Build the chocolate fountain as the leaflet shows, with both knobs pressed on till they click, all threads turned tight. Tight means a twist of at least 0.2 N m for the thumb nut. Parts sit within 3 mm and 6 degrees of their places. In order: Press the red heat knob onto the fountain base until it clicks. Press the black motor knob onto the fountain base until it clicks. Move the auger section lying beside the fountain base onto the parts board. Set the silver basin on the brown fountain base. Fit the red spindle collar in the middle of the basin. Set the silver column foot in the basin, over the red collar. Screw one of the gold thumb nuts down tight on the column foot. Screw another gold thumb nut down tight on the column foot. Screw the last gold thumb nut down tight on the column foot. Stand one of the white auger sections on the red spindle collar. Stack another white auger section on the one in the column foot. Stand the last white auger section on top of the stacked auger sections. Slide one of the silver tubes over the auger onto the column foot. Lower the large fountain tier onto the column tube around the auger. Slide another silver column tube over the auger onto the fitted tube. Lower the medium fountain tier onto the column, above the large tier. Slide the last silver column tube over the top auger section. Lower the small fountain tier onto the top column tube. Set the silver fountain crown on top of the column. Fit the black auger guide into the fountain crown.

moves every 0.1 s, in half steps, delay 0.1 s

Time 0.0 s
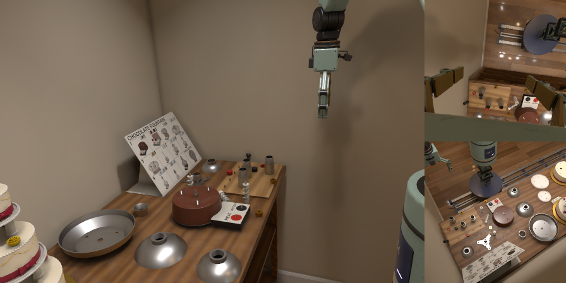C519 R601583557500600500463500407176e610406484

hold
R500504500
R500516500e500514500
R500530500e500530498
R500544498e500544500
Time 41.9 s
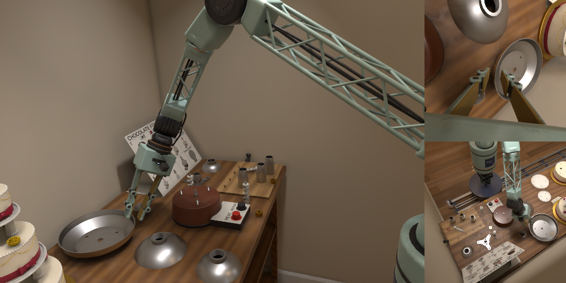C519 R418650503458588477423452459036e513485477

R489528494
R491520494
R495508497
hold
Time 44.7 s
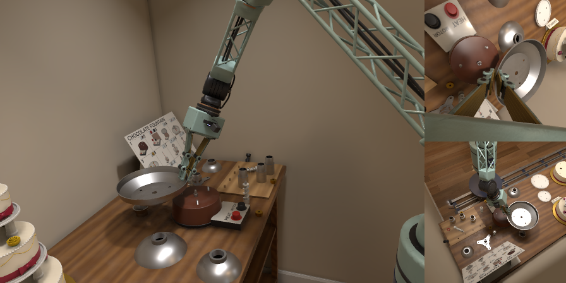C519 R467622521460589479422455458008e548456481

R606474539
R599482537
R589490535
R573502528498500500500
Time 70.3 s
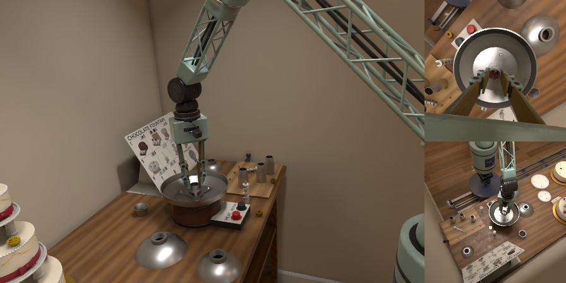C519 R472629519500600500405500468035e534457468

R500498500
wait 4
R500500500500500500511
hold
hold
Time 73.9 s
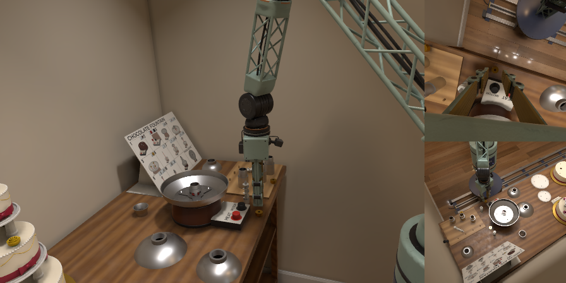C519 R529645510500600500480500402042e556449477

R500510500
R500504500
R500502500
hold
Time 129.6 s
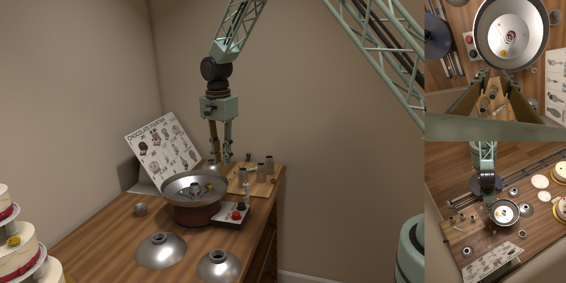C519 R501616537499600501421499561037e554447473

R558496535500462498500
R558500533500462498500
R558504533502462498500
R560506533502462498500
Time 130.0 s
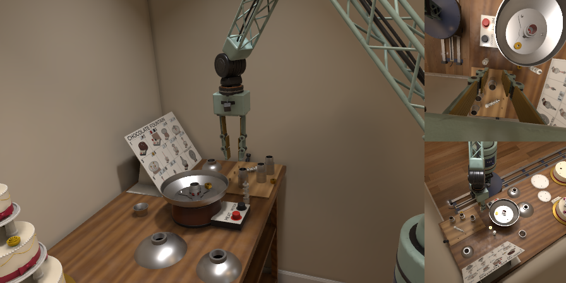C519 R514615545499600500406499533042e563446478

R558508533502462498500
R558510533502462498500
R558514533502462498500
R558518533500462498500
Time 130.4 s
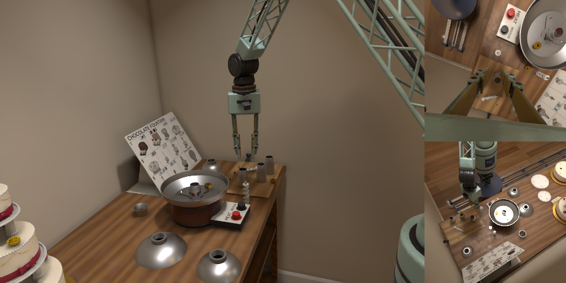C519 R525617552499600500400499509042e567446482

R558520533500464498500
R555522531502464498500
R555524529502462500500
R553528530502462500500
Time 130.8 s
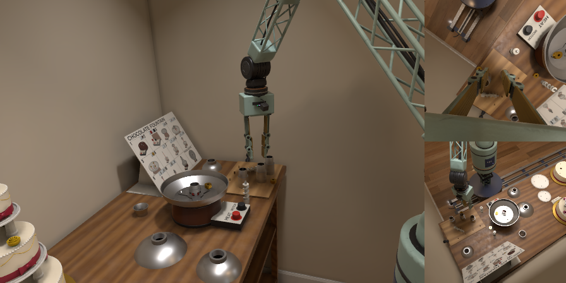C519 R538622559499600500402499478042e574449489

R551534528502462498500
R546538525502464498500
R537538523502466498500
R533536520502470500500
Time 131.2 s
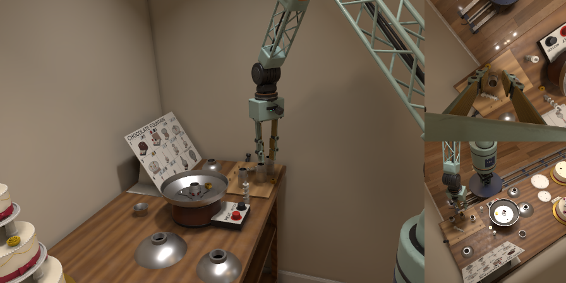C519 R547629564499600499410499455042e577452495

R523534514502476500500
R518530509502482498500
R511530506502486498500
R507534505502488500500
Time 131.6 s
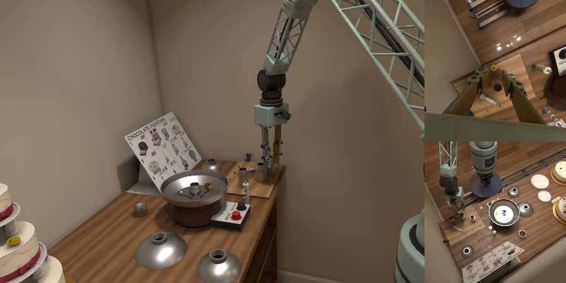C519 R552636567500600499420500440042e579458501

R505532503
R502530502502498500500
R500524500
R500518500
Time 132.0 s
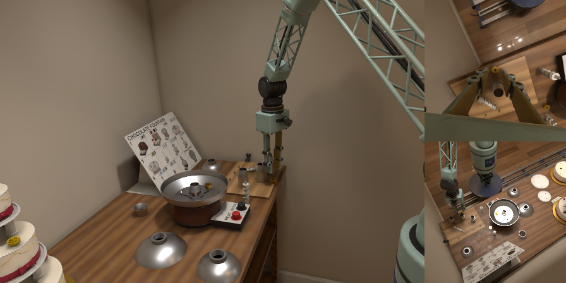C519 R553643567500600500422500437042e578461505

R500510500
R500506500
hold
R500502500
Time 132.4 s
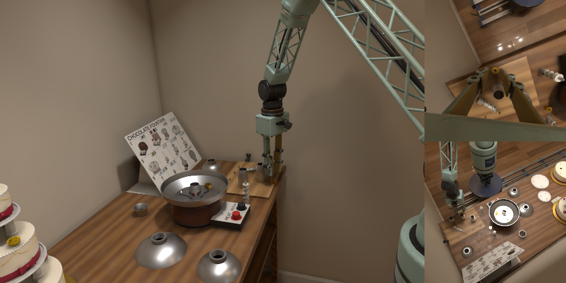C519 R553644568500600500422500438042e578462506

hold
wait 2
R500514500
R500528498
R500538498
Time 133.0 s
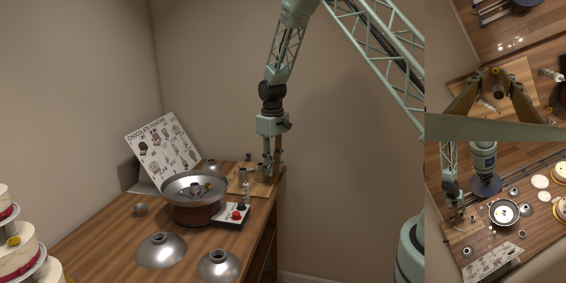C519 R553645568500600500422500438042e577463506

R500538500
R500532500
R500522500
R500510500
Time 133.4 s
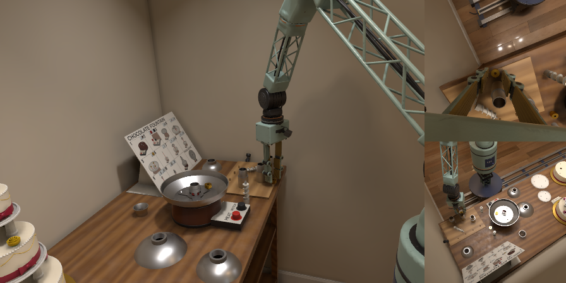C519 R553654567500600500422500438042e576468511

R500504500
hold
R500500500500500500472
R500500500
hold
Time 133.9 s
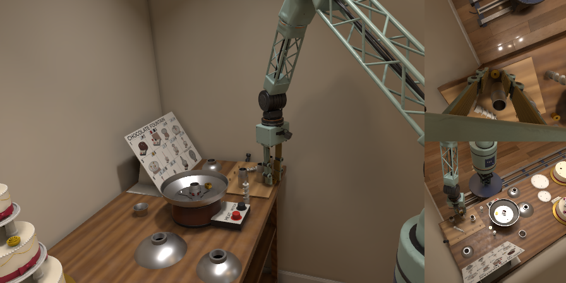C519 R553655567500600500422500438042e575469511

hold
hold
hold
hold
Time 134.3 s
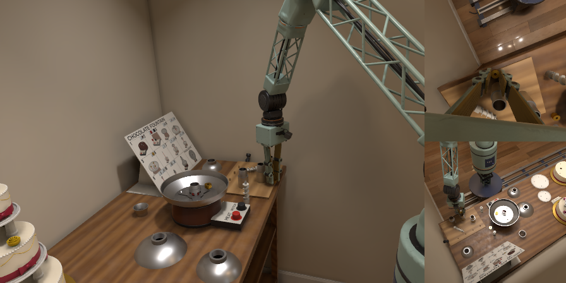C519 R553654567500600500422500438026e575469511

hold
R500482500
R500458500500498500500
R495430497500494500500
R484414493500488500500
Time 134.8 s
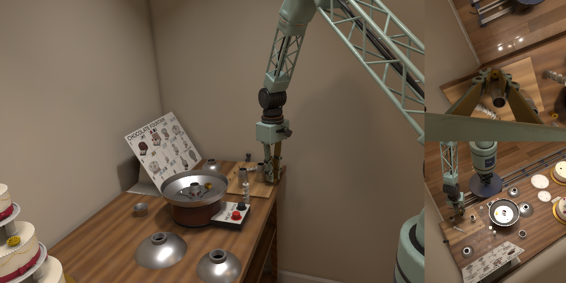C519 R553650567500600501422500437025e576466509

R466404483498476498500
R446406476498466498500
R428418468498462498500
R417428462498460500500
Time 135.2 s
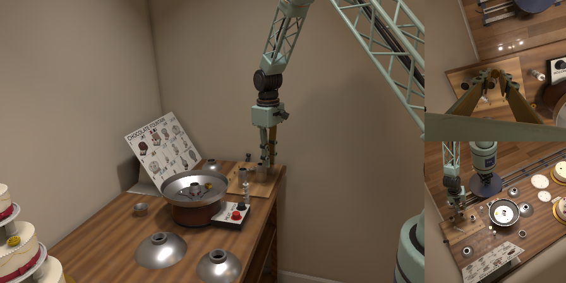C519 R546632564500600501433501426025e576454497

R406440458498460500500
R401450457498460500500
R399462455498460502500
R397468454498460502500
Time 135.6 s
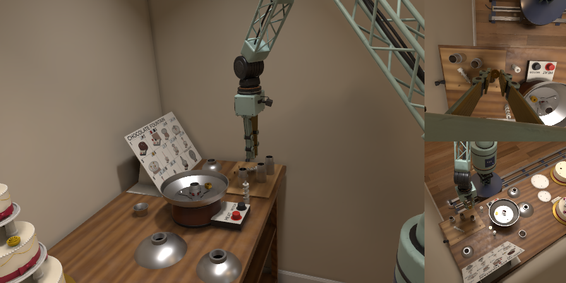C519 R528618556501600501457501410025e568448485

R394472452498460502500
R394480452498460502500
R394486452498460502500
R392492451498460502500
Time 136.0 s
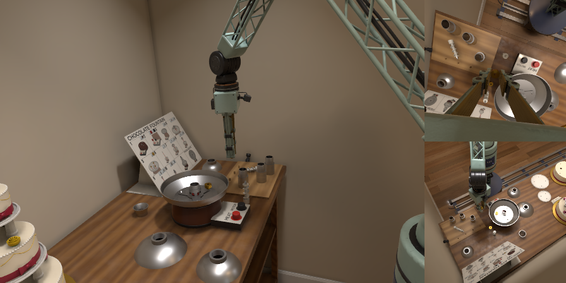C519 R506612546501600501485501401025e558447476

R392498453498460502500
R394504452499460504500
R394514452497460505500
R395522454499460504500
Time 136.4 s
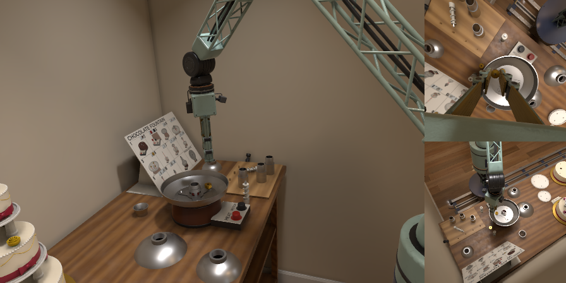C519 R484611536501600501515501401025e546450471

R406534458498464502500
R419544464498468502500
R442550475499476504500
R462552483499482504500
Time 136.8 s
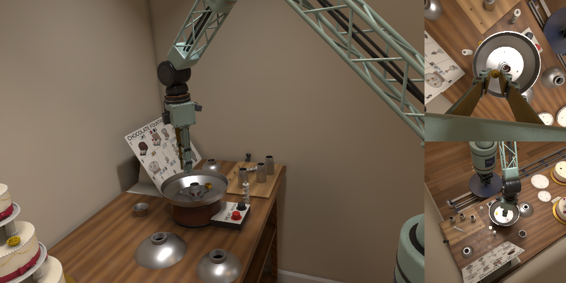C519 R464617526502600500540499409025e533458468

R480546494
R491540498501496504500
R500530500
R500522500
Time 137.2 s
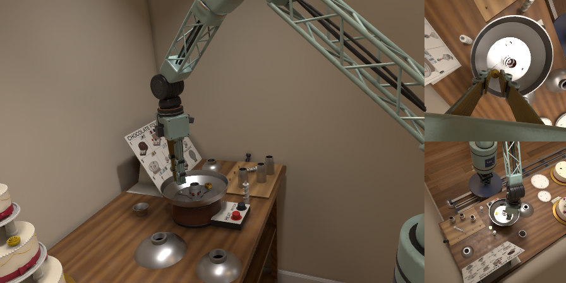C519 R458628524500600500549500413025e527464470

R500512500
R500506500
hold
hold
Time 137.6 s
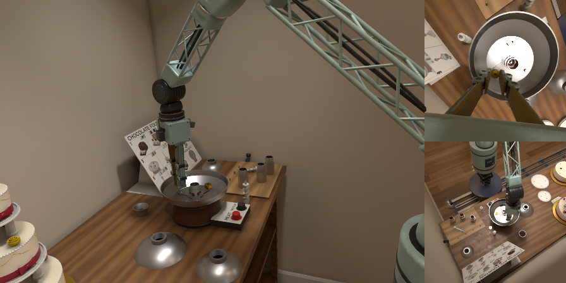C519 R458630524500600500548500412025e526465470

R502500500
hold
hold
hold
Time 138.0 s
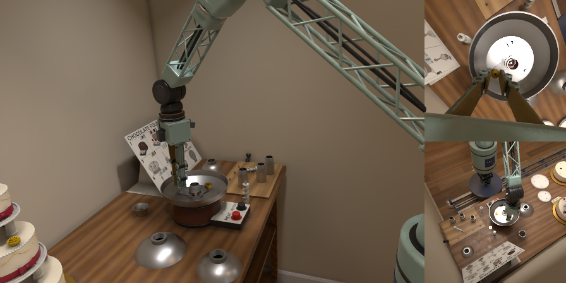C519 R458630524499600500548500412025e526465470

R500506500
R500510500
R500512502
R500508500
R500508500
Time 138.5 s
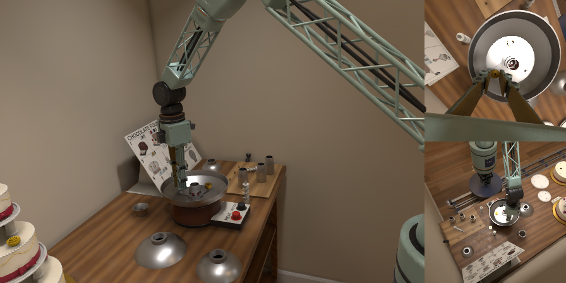C519 R458632524500600500548500412025e526466471

R500508500500506500500
R500504500500534500500
R500502500500566500500
R502500500500582500500
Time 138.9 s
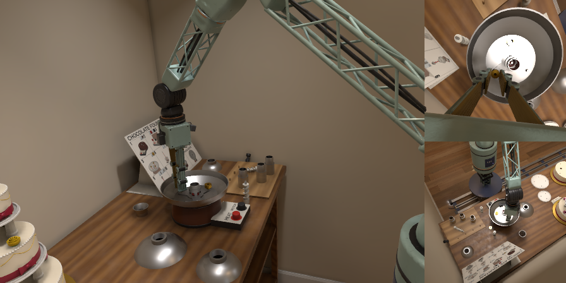C519 R458633524500600500540500408025e525467471

R502500500498584500500
R502500500500584500500
R502500500500584500500
R502500500498584500500
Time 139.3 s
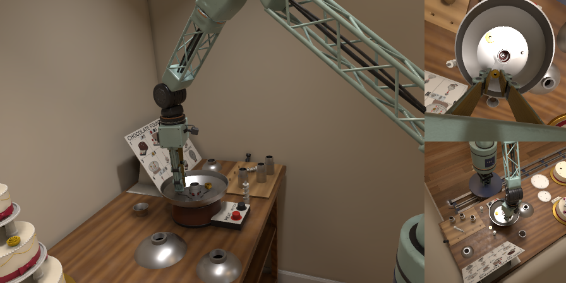C519 R458633524499600501480501402025e525467471

R502500500498584500500
R502500500498584500500
R502500498498586500500
R502500498498586500500
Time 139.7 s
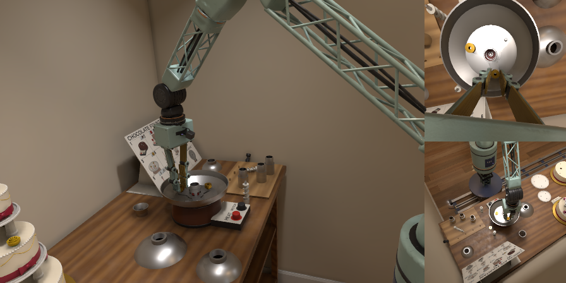C519 R458634525500600501422500438025e525467471

R502500498500584500500
R502500498498584500500
R502500498498584500500
R502500498498584500500
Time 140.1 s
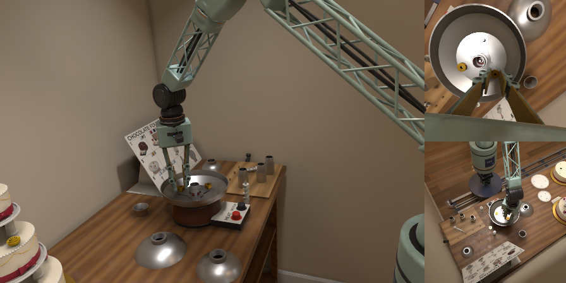C519 R458634525500600501400500495025e525467471

R502500498500586500500
R502500498500584500500
R502500498498584500500
R502500498498584500500
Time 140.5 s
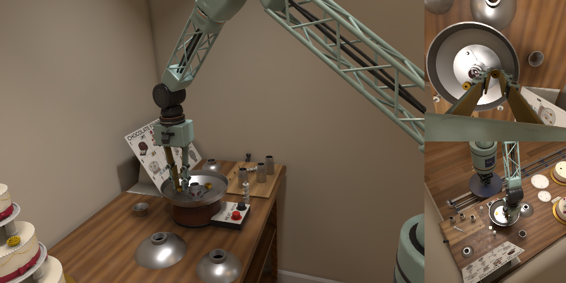C519 R459634525500600501416500554025e525467471

R502500498500584500500
R502500498500584500500
R502500498500584500500
R501500496498584500500
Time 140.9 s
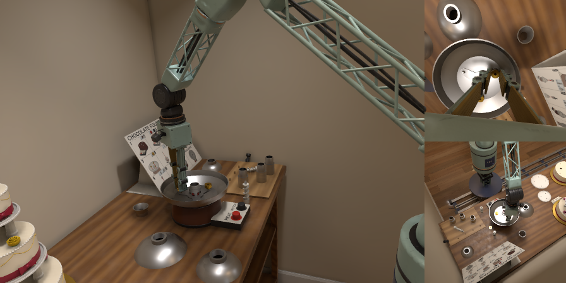C519 R459634524500600501456500590025e525467471

R501500496500586500500
R502500498500586500500
R502500498498578500500
R500500498498550500500
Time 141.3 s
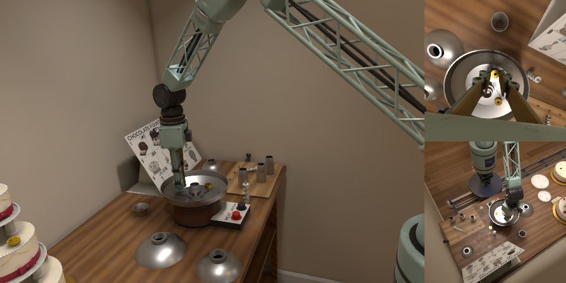C519 R459634524500600501517499599025e525467471

hold
hold
hold
R502500498500500500510
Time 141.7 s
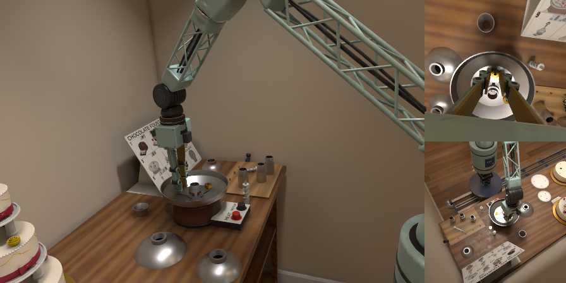C519 R459634524500600500538500592025e525467471

R502500498500500500506
hold
R500500498
R498500500498480500500
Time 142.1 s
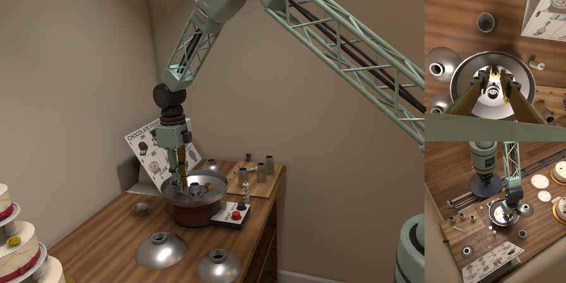C519 R459634524500600500538499592031e525467471

R498500500498448500500
R500500500500426500500
R502500500500418500500
R500500500500418500500
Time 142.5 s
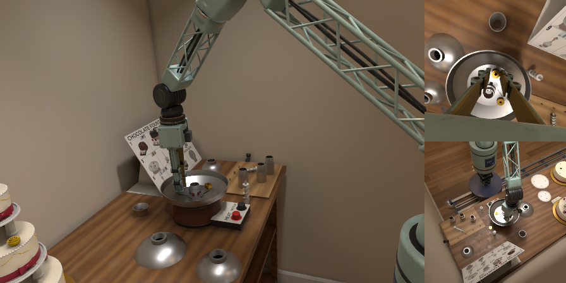C519 R459634524500600500500500600032e525467471

R500500502500418500500
R500500500500418500500
R500500500500418500500
R500500500500418500500
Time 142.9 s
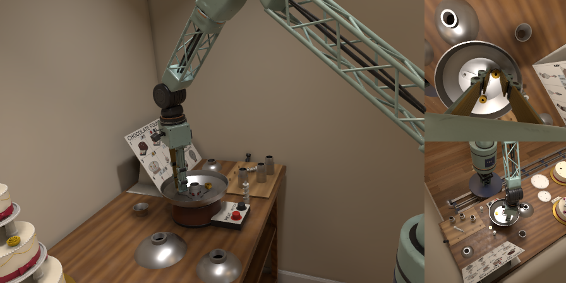C519 R459634524500600500450500586031e525467471

R500500500500418500500
R500500500500418500500
R500500500500418500500
R500500500500418500500
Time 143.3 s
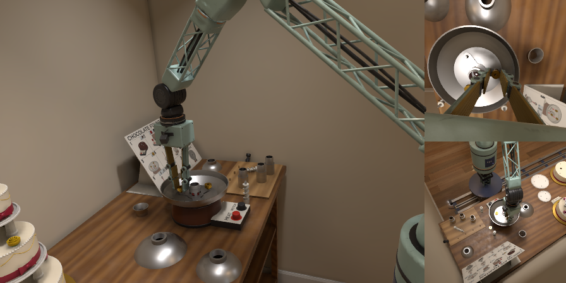C519 R459634524500600500406500535031e525467471

R500500500500418500500
R500500500500418500500
R500500500500418500500
R500500500500418500500
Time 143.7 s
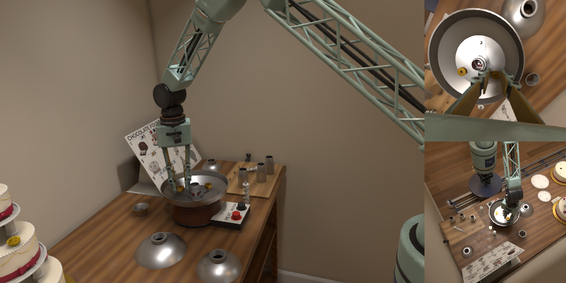C519 R459634524500600500403500476031e525467471

R500500500500418500500
R500500500500418500500
R500500500500418500500
R500500500500418500500
